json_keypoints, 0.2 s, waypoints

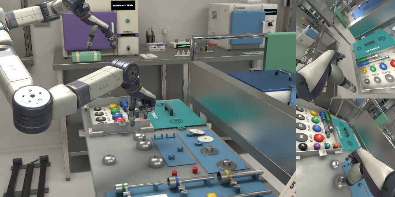R 502 -364 90, 0 0 -100, 87 49 0, 44, tips 15 6 125, 15 87 126, 6 43 74, -10 40 66, -21 39 60. L 520 31 293, 0 0 -100, -100 0 0, 96, tips 15 12 123, 21 -106 124, 4 -106 125, -13 -107 122, -28 -104 102. Base. Camera -30 -1433 526, 45 85 -29, 88 -47 -1
{"right": {"points": [502.0, -364.4, 210.3, 474.2, -379.8, 90.3, 529.7, -348.5, 90.4], "thumb": [15.3, 6.3, 124.7], "index": [15.3, 86.5, 125.6], "middle": [6.1, 43.5, 74.1], "ring": [-9.9, 40.4, 66.3], "little": [-21.4, 38.7, 60.0]}, "left": {"points": [520.0, 31.7, 413.1, 462.0, 31.4, 293.1, 578.0, 31.5, 293.1], "thumb": [15.1, 12.0, 123.1], "index": [21.1, -105.6, 124.2], "middle": [4.0, -106.2, 125.3], "ring": [-12.5, -106.9, 121.5], "little": [-28.1, -104.4, 102.2]}, "base": [0.0, 0.0, 0.000]}

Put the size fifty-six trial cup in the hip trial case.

{"right": {"points": [496.2, -400.9, 189.3, 468.4, -416.7, 69.3, 523.8, -384.7, 69.3], "thumb": [15.3, 6.4, 124.7], "index": [15.3, 86.7, 125.6], "middle": [6.1, 43.5, 74.2], "ring": [-9.9, 40.4, 65.6], "little": [-21.2, 38.6, 60.1]}, "left": {"points": [520.0, 31.6, 413.0, 462.0, 31.3, 293.0, 578.0, 31.5, 293.1]}}
